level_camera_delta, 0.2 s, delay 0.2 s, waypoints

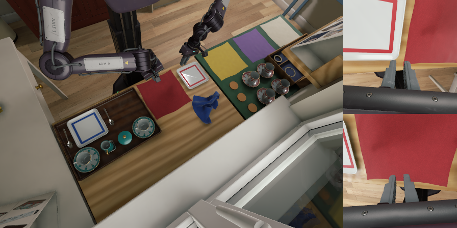R 3 786 510, 23 96 15, -80 28 -53, 13. L 161 785 623, -23 96 -15, -80 -27 -54, 13. Base. Camera 886, 11 93 35, 99 -12 0

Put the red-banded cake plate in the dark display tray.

R589499527500493500500 L590500519500494500500 B500501500
